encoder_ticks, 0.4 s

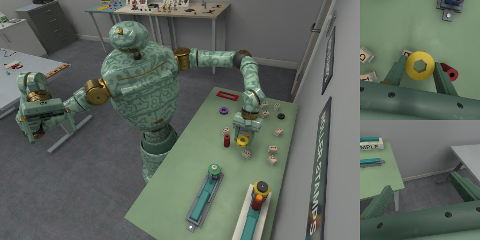R joints 12 76 61 138 -132 118 -32, 377 -403 386, 87 2 -49, 25 -88 40, 110. L joints 102 50 -93 89 -106 84 -49, 582 246 100, 15 -27 -95, -89 -46 -1, 51. Torso joints 270. Base. Camera 962 -195 805, -66 27 -70, 48 87 -12
2188,2918,2747,3614,549,3391,1679,110,3208,2614,986,3058,840,3009,1486,51,270,0,0,2048

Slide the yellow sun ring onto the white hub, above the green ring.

2187,2915,2746,3615,547,3390,1678,110,3231,2458,984,3009,825,3004,1621,47,271,0,0,2048
